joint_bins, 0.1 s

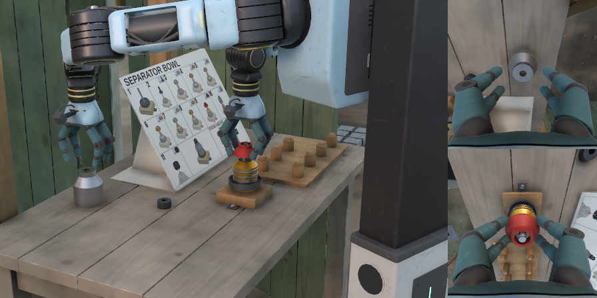R joints 81 13 -106 106 77 -75 71, 341 22 108, 0 0 -100, 91 41 0, 41, tips 19 -28 130, 19 29 131, -19 29 131, -19 -29 131. L joints 80 47 -100 72 -91 71 50, 546 319 101, -1 -1 -100, 91 41 -1, 62, tips 19 39 131, 19 -39 131, -19 -39 131, -19 39 131. Torso joints 807. Base. Camera -805 993 640, 74 -59 -33, -62 -78 0

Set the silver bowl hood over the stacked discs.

127 127 125 126 127 131 129 58 128 128 128 128 128 128 128 128 128 128 128 128 125 126 128 125 128 125 127 90 128 126 128 128 129 128 128 129 128 128 127 128 127 128 128 128
